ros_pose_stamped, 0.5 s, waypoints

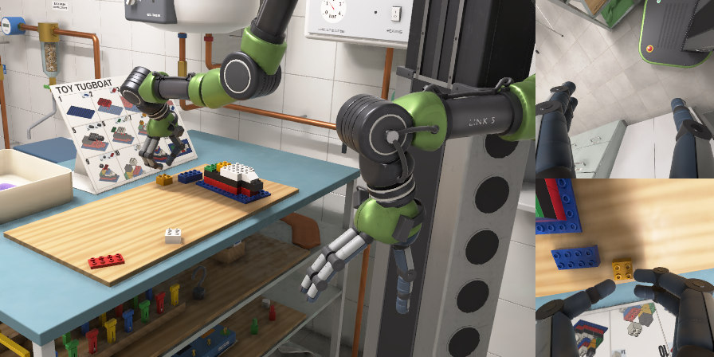R 322 -625 60, 0 0 -100, 83 56 0, 21, tips 0 -20 130, 12 19 130, -12 18 131. L 149 221 140, 28 0 -96, -96 0 -28, 126, tips 0 75 145, 12 -74 147, -12 -74 147. Base. Camera 470 819 529, -28 -90 -32, -96 28 5
right_pose: {position: {x: 0.3222, y: -0.6248, z: 0.0600}, orientation: {x: -0.471, y: -0.882, z: -0.001, w: 0.001}}
right_gripper: {position: 0.0214}
right_thumb: {thumb_x: 0.0000, thumb_y: -0.0199, thumb_z: 0.1295}
right_index: {index_x: 0.0115, index_y: 0.0189, index_z: 0.1305}
right_middle: {middle_x: -0.0115, middle_y: 0.0184, middle_z: 0.1307}
left_pose: {position: {x: 0.1488, y: 0.2212, z: 0.1400}, orientation: {x: -0.700, y: 0.700, z: -0.099, w: 0.100}}
left_gripper: {position: 0.1261}
left_thumb: {thumb_x: 0.0000, thumb_y: 0.0752, thumb_z: 0.1454}
left_index: {index_x: 0.0115, index_y: -0.0741, index_z: 0.1465}
left_middle: {middle_x: -0.0115, middle_y: -0.0741, middle_z: 0.1465}
base: {forward: 0.0000, left: 0.0000, turn_left: 0.000}

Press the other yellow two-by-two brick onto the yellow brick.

right_pose: {position: {x: 0.3224, y: -0.6251, z: 0.0337}, orientation: {x: -0.471, y: -0.882, z: -0.001, w: 0.001}}
right_gripper: {position: 0.0212}
right_thumb: {thumb_x: 0.0000, thumb_y: -0.0193, thumb_z: 0.1297}
right_index: {index_x: 0.0115, index_y: 0.0182, index_z: 0.1308}
left_pose: {position: {x: 0.1486, y: 0.2213, z: 0.1399}, orientation: {x: -0.700, y: 0.700, z: -0.099, w: 0.100}}
base: {forward: 0.0000, left: -0.0001, turn_left: 0.000}
